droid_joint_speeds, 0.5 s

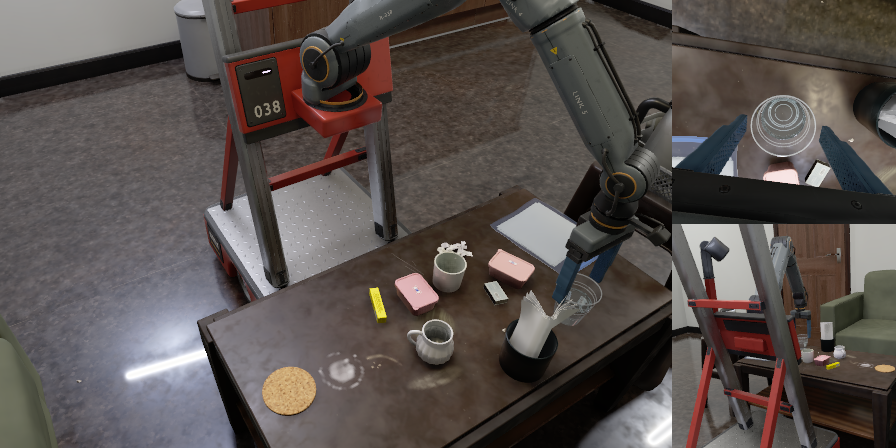R joints -18 46 91 0 43 18, 738 202 95, 0 0 -100, 0 -100 0, 100. Torso joints 339. Camera 1103 -592 886, -64 39 -66, 52 86 1

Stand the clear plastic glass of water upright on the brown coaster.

[0.00, 0.09, -0.01, 0.00, -0.08, 0.00, 0.22, 0.000]
